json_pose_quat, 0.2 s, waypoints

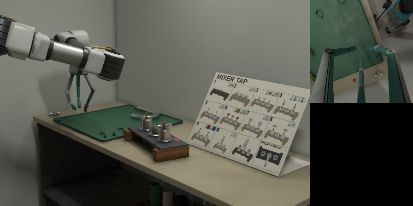R 534 -211 81, -1 -1 -100, -8 100 -1, 37, tips 0 -25 199, 21 12 199, -22 12 199. Base. Camera -1182 -1190 571, 91 34 -24, 35 -94 1
{"arm": {"position": [0.534, -0.211, 0.081], "rotation": [0.005, 0.039, -0.999, 0.003], "gripper": 0.037, "thumb": [0.000, -0.025, 0.199], "index": [0.021, 0.012, 0.199], "middle": [-0.022, 0.012, 0.199]}, "base": [0.000, 0.000, 0.000]}

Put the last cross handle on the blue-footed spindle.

{"arm": {"position": [0.564, -0.146, 0.071], "rotation": [0.001, 0.042, -0.999, 0.001], "gripper": 0.036, "index": [0.021, 0.011, 0.199], "middle": [-0.023, 0.013, 0.199]}}
